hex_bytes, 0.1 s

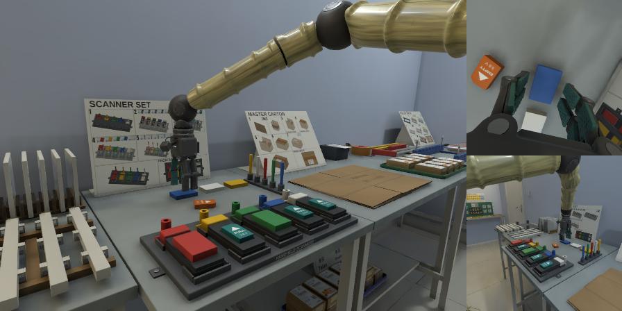R -151 251 840, 0 100 0, -60 0 80, 65. Base. Camera 297, 0 19 98, 100 -2 0

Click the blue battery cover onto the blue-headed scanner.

80080185A8008008006B3800800800
